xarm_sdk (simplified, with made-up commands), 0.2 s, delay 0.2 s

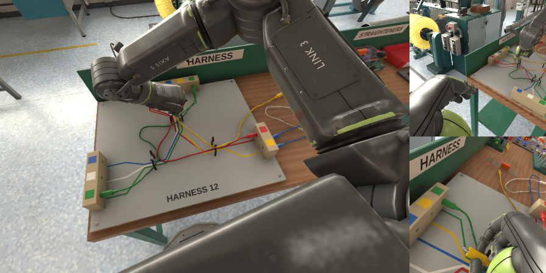R 479 -82 63, 26 -3 -96, -12 -99 0, 1, tips 19 35 106, 19 56 107, 7 45 62, -10 43 55, -22 42 51. L 395 456 258, -34 -51 -79, -77 64 -8, 96, tips 15 12 123, 21 -106 124, 4 -106 125, -13 -107 122, -28 -104 102. Base. Head -23 57. Camera 88 -25 487, 51 -21 -84, -39 -92 0
right.set_servo_cartesian([479.0, -81.7, 63.0, -179.9, -15.4, -6.8])
right.set_gripper_position(5)
right.move_thumb(18.7, 34.8, 105.7)
right.move_index(19.0, 55.5, 106.9)
right.move_middle(6.7, 45.2, 62.3)
right.move_ring(-10.1, 43.5, 55.4)
right.move_little(-22.1, 41.9, 50.5)
left.set_servo_cartesian([394.8, 456.5, 257.6, -174.3, -37.0, -133.2])
left.set_gripper_position(850)
left.move_thumb(15.0, 12.0, 123.1)
left.move_index(21.1, -105.7, 124.2)
left.move_middle(4.0, -106.2, 125.3)
left.move_ring(-12.5, -106.9, 121.5)
left.move_little(-28.1, -104.4, 102.2)
base.move(0.0, 0.0, 0.0)
head.move(-22.8, 56.6)

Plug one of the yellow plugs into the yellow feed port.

right.set_servo_cartesian([514.6, -87.1, 48.4, -179.5, -15.5, -6.8])
right.set_gripper_position(0)
right.move_thumb(21.0, 55.7, 94.0)
right.move_index(24.1, 34.0, 87.3)
right.move_middle(6.7, 44.8, 62.7)
right.move_ring(-10.2, 43.7, 55.2)
right.move_little(-21.7, 41.9, 50.5)
left.set_servo_cartesian([394.7, 456.9, 257.4, -174.3, -37.0, -133.2])
base.move(0.2, 0.1, 0.0)
head.move(-22.7, 56.6)
